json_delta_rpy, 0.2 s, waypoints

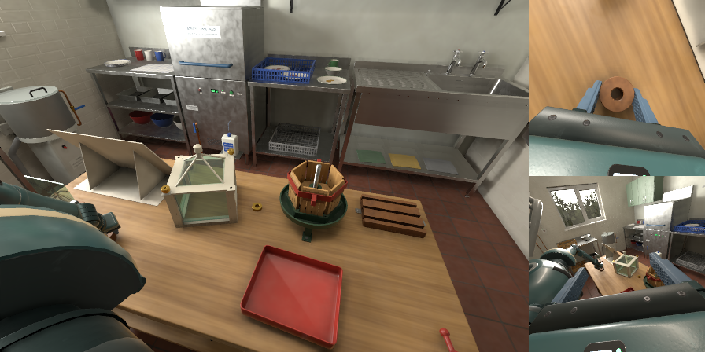R 310 -199 611, 27 96 -7, 96 -27 5, 110. L 248 747 23, 18 47 -87, 94 -34 1, 51. Base. Head 30 38. Camera 104 43 650, 68 39 -61, 50 -87 0

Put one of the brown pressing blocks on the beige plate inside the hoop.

{"right": {"position": {"x": 0.0, "y": -0.1, "z": 0.0}}, "left": {"position": {"x": -0.4, "y": -1.4, "z": 17.0}, "grip": 0.38}, "base": {"forward": 0.1, "left": 0.1, "turn_left": 0.0}, "head": {"pan": -0.1, "tilt": 0.0}}
